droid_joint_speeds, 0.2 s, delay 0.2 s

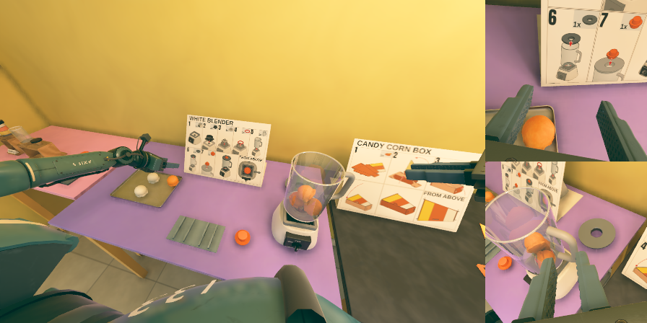R joints 27 89 -14 124 -69 49 -19, 436 -261 378, 53 61 -59, 76 -65 1, 21. L joints 69 76 -95 81 -67 18 -30, 557 474 139, 72 -20 -67, -27 -96 1, 66. Torso joints 469. Base. Head 15 40. Camera 111 22 607, 74 20 -64, 26 -97 0

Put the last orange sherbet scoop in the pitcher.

[0.00, 0.01, 0.00, 0.00, 0.01, -0.01, -0.01, 0.81, -0.86, -0.14, 0.78, -0.35, 1.07, 0.14, -1.37, 0.40, 0.000, 0.000, 0.000, 0.00, 0.00, 0.00]
